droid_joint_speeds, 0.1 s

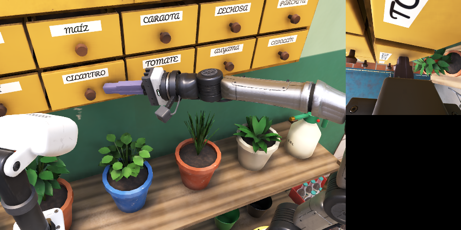R joints -36 -21 21 102 89 18 -12, 341 340 1298, 57 80 -20, 1 -25 -97, 0. Camera -232 421 1662, 72 -31 -62, -38 -93 2

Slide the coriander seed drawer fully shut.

[0.00, 0.03, 0.00, -0.03, 0.01, 0.00, -0.01, 1.00]
